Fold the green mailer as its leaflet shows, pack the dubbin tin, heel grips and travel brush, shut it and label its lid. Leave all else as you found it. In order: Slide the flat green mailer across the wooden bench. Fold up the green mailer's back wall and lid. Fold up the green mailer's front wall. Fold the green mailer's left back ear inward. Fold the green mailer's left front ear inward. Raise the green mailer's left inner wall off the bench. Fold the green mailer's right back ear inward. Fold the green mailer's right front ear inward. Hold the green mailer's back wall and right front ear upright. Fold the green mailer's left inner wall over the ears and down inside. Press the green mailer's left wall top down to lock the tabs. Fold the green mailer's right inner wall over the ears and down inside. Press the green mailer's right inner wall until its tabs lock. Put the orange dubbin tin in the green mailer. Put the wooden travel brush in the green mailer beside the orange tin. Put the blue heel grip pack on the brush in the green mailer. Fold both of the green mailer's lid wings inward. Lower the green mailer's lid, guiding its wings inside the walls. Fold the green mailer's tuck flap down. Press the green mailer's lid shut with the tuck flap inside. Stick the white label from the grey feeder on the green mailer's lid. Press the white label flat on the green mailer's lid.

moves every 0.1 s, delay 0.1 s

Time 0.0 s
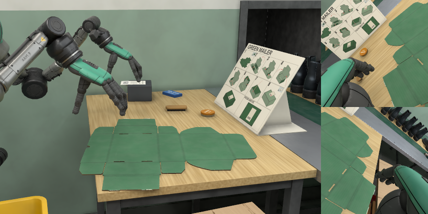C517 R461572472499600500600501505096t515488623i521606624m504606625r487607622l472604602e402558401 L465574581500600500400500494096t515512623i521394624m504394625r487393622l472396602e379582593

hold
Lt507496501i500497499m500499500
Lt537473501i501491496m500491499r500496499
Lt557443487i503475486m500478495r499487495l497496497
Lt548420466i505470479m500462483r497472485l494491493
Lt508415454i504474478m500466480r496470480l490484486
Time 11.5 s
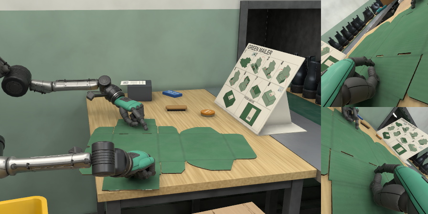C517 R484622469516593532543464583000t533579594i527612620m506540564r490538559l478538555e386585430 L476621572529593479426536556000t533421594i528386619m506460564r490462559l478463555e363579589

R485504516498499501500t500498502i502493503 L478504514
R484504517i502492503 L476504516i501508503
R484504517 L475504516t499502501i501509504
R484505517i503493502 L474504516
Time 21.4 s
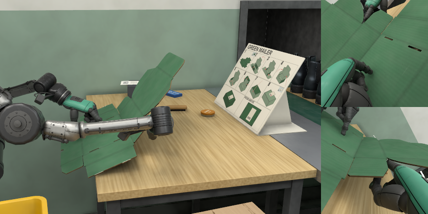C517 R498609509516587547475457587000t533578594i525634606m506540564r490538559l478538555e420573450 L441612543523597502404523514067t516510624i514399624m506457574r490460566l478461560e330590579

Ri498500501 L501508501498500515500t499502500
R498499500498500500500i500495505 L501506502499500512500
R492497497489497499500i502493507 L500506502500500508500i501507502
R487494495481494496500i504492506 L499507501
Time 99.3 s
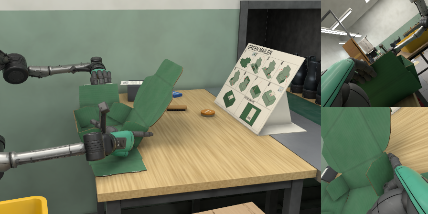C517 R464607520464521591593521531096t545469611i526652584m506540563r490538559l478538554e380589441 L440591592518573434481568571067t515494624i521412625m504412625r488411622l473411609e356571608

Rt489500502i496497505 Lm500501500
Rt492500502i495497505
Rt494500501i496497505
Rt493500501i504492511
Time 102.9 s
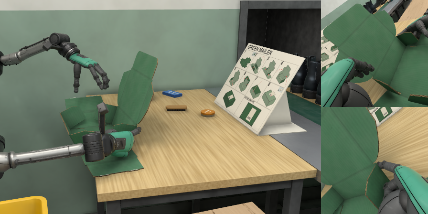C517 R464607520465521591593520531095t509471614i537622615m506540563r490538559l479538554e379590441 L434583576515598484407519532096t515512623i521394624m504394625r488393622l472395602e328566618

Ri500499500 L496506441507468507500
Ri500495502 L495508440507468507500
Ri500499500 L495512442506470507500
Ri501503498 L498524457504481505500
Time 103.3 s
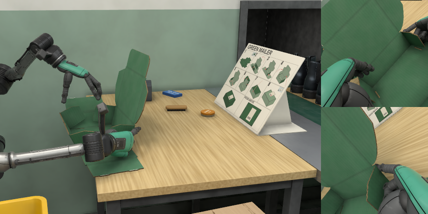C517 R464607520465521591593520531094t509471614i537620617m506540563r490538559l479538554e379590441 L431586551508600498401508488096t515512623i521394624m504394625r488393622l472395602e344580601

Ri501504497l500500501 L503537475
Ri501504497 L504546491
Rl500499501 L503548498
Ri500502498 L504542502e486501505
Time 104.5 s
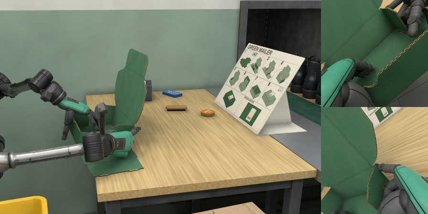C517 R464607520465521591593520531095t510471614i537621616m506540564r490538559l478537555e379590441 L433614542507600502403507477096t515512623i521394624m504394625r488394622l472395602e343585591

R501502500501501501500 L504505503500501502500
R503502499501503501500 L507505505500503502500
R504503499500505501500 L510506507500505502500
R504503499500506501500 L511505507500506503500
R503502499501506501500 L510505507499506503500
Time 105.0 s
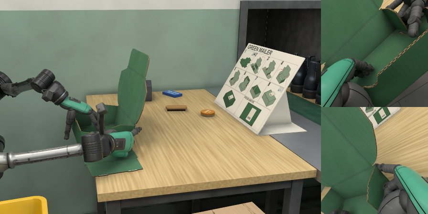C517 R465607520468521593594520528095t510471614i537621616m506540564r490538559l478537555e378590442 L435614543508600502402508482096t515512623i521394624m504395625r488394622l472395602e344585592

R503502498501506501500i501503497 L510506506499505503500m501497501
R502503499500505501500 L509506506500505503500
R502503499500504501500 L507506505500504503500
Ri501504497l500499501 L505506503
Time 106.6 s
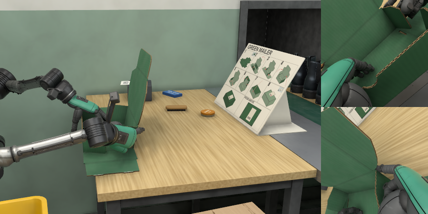C517 R469601517466518592586545523093t510471614i537617619m506540564r490538559l478538554e386587438 L440614546508600501401508492096t515512623i521394624m504391625r488394622l472395602e346583595

Lt500499500
Lm500502501
Lt500499500m500503501
Ri500503498 Lt500499500
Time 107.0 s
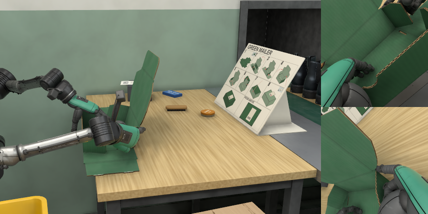C517 R469601517465519592586546524093t510471614i537617619m506540564r490538559l478538554e386587437 L440614546508600501401508492096t515511623i521394624m504391625r488394622l472395602e346583595

Rt501503502i496501500m500500501 Lt500498501m500504502
Rt503509505i487497502m500501504r500500502l501500501
Rt504514507i484492504m501502507r500501503l501500502
Rt504514506i485490504m501501506r500502506l501501503 Lt500498500m500505501
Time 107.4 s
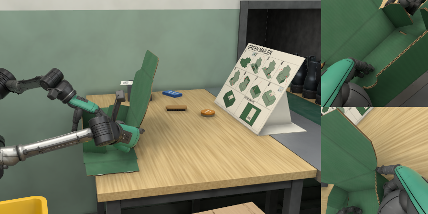C517 R469601517465519592586545524086t511476618i528614621m506541566r490538560l478538555e386587437 L440614546508600501401508492096t515510623i521394624m504392625r488394622l472395602e346583595

Rt503509504m500502507l501500502
Rl501500502
Ri497500500 Lm500505502
Ri497500499r500501501l500501501 Lm499506502
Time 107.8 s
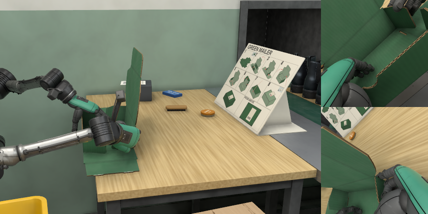C517 R469601517465519592586545524071t515488623i517605624m506543574r490540565l479538558e386587437 L440614546508600501401508492096t515508623i521394624m504392625r488394622l472395602e346583595

hold
Ri498500500l500501501
hold
Lm500506501
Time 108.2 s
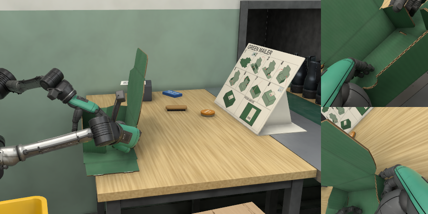C517 R469601517465519592586546524072t515488623i514607623m506543575r490540566l479539559e386587437 L440614546508600501401508492096t515508623i521394624m504392625r488394622l472395602e346583595

Ri500498501 Lm500507501
Ri500497501
Ri501497501 L499505501
hold
hold
Lt501500500m500508502
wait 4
Ri501499500 Lt499500500m500509502
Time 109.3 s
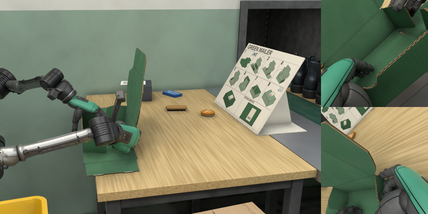C517 R469601517465519592586546524071t515488623i515605624m506543575r490541566l479539559e386587437 L440614546508600501401508492096t516508623i521394624m504393625r488394622l472395602e346583595

hold
Ri501497501
Ri500494502
Ri500493503
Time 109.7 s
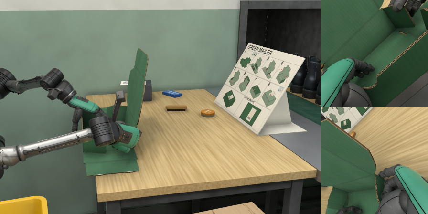C517 R469601517465519592586546524071t515488623i516604624m506543575r490541566l479539559e386587437 L441614546508600501401508492096t516508623i521394624m504393625r488394622l472395602e346583595

Ri500493502 Lm500509502
Ri500495501 Lm500510502
Ri500497500
Ri500497501
Ri500496501
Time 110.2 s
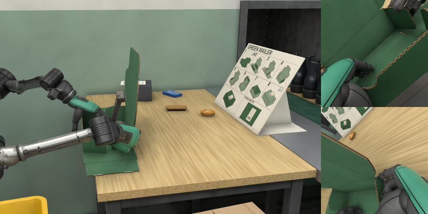C517 R469601517465519592586546524068t515488623i516599625m506543575r490541566l479539559e386587437 L441614546508600501401508492096t516508623i521394624m504393625r488394622l472395602e346583595

Ri500495501
Ri500497501
Ri500499500
Ri500498500 Lm500510502
Lm500511502
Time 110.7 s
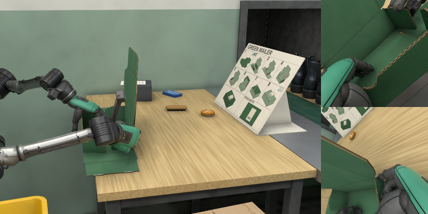C517 R469601517465519592586546524068t515488623i516598626m506543575r490541566l479539559e386587437 L441614546508600501401508492096t516508623i521394624m504393625r488394622l472395602e346583595

Ri500496501
Ri500495502
hold
Ri500497500
Ri499499500
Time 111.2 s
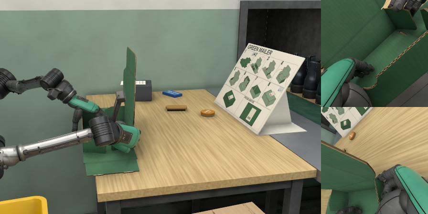C517 R469601517465519592586546524067t515488623i516597626m506543575r490541566l479539559e386587437 L441614546508600501401508492096t516508623i521394624m504393625r488394622l472395602e346583595

Ri499502499
Ri499502499
Ri500501499
hold
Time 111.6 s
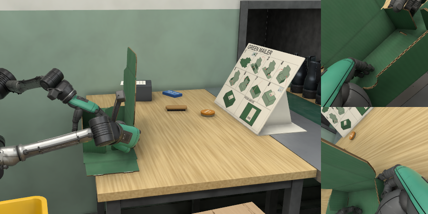C517 R469601517465519592586546524068t515488623i515599625m506543575r490541566l479539559e386587438 L441614546508600501401508492096t516508623i521394624m504393625r488394622l472395602e346583595

Lm500512501
Ri500498501
R500500500i500497501
Ri500496501
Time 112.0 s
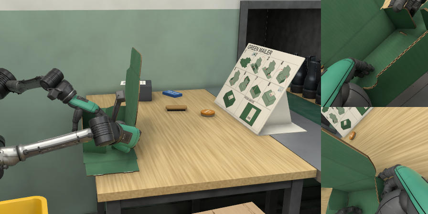C517 R469601517465519592586546524069t515488623i515600625m506543575r490541566l479539559e386587438 L441614546508600501401508492096t516508623i521394624m504394625r488394622l472395602e346583595

Ri500495501
Lm500509502
Ri500495501
hold
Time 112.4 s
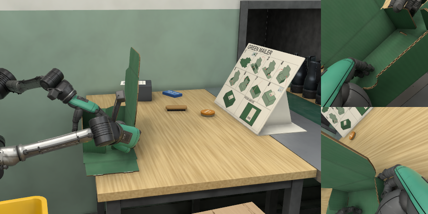C517 R469601517465519592586546524068t515488623i516599625m506543575r490541566l479539559e386587438 L441614546508600501401508492096t516508623i521394624m504395625r488394622l472395602e346583595

Ri499495501
hold
Ri500495501 Lm500508502
Ri500495501
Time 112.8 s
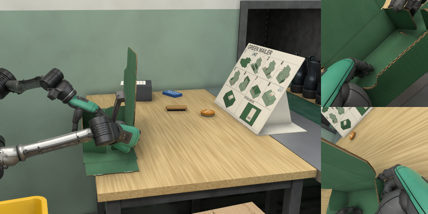C517 R469601517465519592586546524067t515488623i515597626m506543575r490541566l479539559e386587437 L441614546508600501401508492096t516508623i521394624m504395625r488394622l472395602e346583595

hold
Ri500495501
Lm501507502
hold
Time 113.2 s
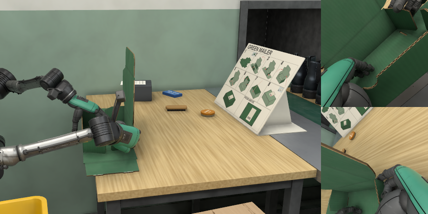C517 R469601517465519592586546524067t515488623i515596626m506543575r490541566l479539559e386587437 L441614546508600501401509492096t516508623i521394624m504395625r488394622l472395602e346583595

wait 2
Ri501496501 Lm500506502
hold
Lm500506501
hold
Ri500497501 Lm500505501
hold
Ri500497500
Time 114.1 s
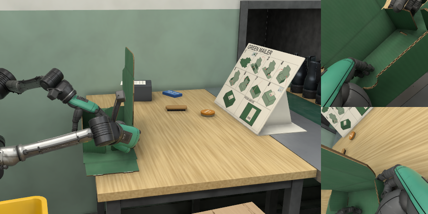C517 R469601517465519592586546524067t515488623i516596626m506543575r490541566l479539559e386587437 L441614546508600501401509492096t516508623i521394624m504395625r488394622l472395602e346583595

Ri500498500
Lm500505501
Ri500497501
hold
Ri499497501 Lm500504502
Ri499500500
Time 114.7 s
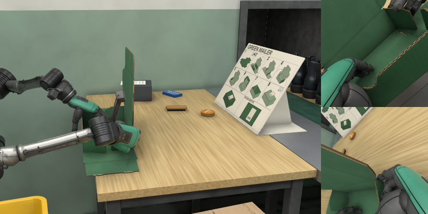C517 R469601517465519592586546524067t515488623i516596626m506543575r490541566l479539559e386587437 L440614546508600501401508492096t516508623i521394624m504394625r488394622l472395602e346583595

Ri499500499
Ri500501499 Lm500504501
Ri500502499
Ri500499501
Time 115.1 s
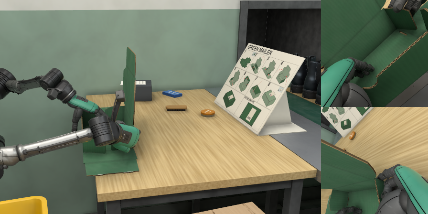C517 R469601517465519592586545524068t515488623i515598625m506543575r490541566l479539559e386587438 L440614546508600501401508492096t516508623i521394624m504394625r488394622l472395602e346583595

Ri500497501 Lm500504501
Ri500497500
Ri500499500
Ri499498501 Lm500503501
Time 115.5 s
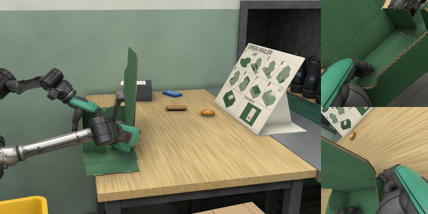C517 R469601517465519592586546524068t515488623i516598625m506543575r490541566l479539559e386587438 L440614546508600501401508492096t516508623i521394624m504394625r488394622l472395602e346583595

hold
Ri500498500
Ri500499500
Ri500501499
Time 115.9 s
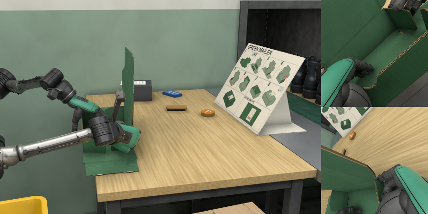C517 R469601517465519592586546524067t515488623i515598626m506543575r490541566l479539559e386587437 L440614546508600501401508492096t516508623i521394624m504394625r488394622l472395602e346583595

Ri500504498
Ri500506498 Lm500503502
Ri500507497
Ri500508497
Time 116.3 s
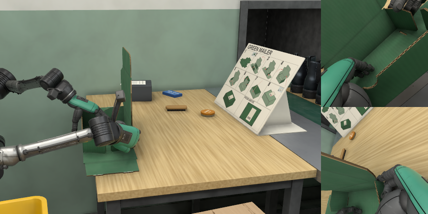C517 R469601517465519592586546524068t515488623i515599626m506543575r490541566l479539559e386587437 L440614546508600501401508492096t516508623i521394624m504394625r488394622l472395602e346583595

Ri500508497
Ri500507497 Lm500503501
Ri500507497 Lt501500500
hold
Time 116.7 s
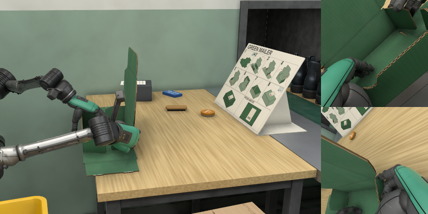C517 R469601517465519592586545524071t515488623i515604624m506543575r490541566l479539559e386587437 L440614546508600501401508492096t516508623i521394624m504394626r488394622l472395602e346583595

hold
hold
Lm500502501
Lt499500500
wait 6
Ri499504499
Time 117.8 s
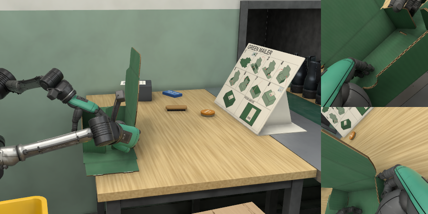C517 R469601517465519592586545524071t515488623i516606624m506543575r490541566l479539559e386587437 L440614546508600501401508492096t516508623i521394624m504394625r488394622l472395602e346583595

hold
Ri499502499
hold
Ri500498501
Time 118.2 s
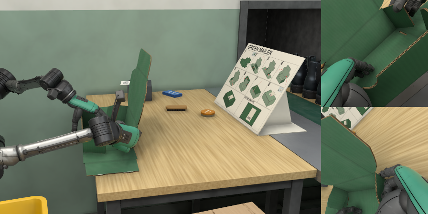C517 R469601517465519592586546524074t515488623i515610622m506543575r490541566l479539559e386587437 L440614546508600501401508492096t516508623i521394624m504394625r488394622l472395602e346583595

R504501501i500497501
R508501502500500501500i500496502
R510501502i500496501
R511501502500501501500i500497501
R510502502
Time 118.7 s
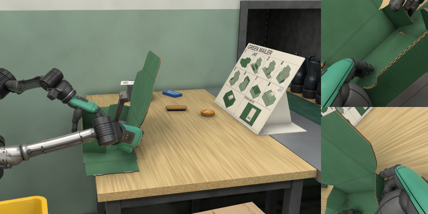C517 R472602517464518592585546524071t515488623i515605623m506543575r490541566l479539559e389587439 L440614546508600501401508492096t516508623i521394624m504394625r488394622l472395602e346583595

R510502503i500500501 Lm500502500
R510503503i500501500
R511503502
R510502495 Lm500502501
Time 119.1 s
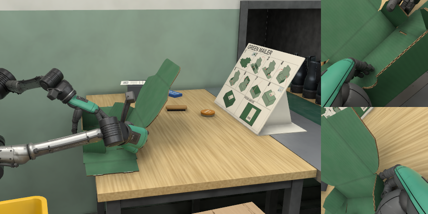C517 R476602518465518592585547523071t515488623i515606624m506543575r490541566l479539559e392587440 L440614546508600501401508492096t516508623i521394624m504393625r488394622l472395602e346583595

R508501486500500498500
R505498479500500495500 Lm500502502
R500497475500499492500
R495493475499498488500
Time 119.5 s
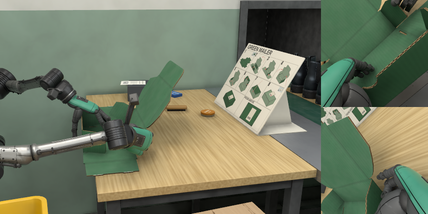C517 R479603513466519592587544523072t515488623i515606624m506543575r490541566l479539559e393586439 L440614546508600501401508492096t516508623i521394624m504393625r488394622l472395602e346583595

R490491476499498485500
R492493484499499489500
hold
hold
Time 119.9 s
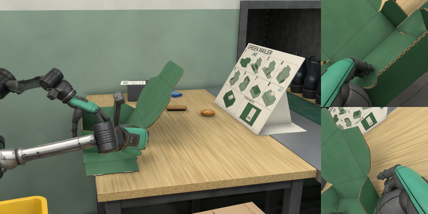C517 R476599504468526591593528525072t515488623i515606624m506543575r490541566l479539559e387586434 L440614546508600501401508492096t516508623i521394624m504393625r488394622l472395602e346583595

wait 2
Lm500502501
hold
Rt500496498i501505498m500502507r500500502
Rt498488494i503511494m499516527r499503519l501498508
